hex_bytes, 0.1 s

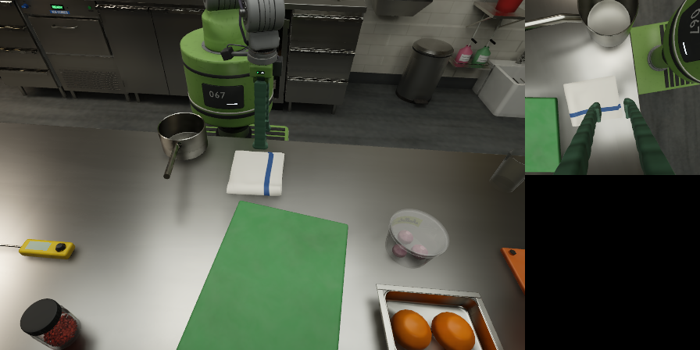R 8 518 675, 1 100 1, 11 -1 99, 59. Camera 611, 1 71 70, 100 -2 0

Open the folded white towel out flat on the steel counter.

80E7F97FE800800800938
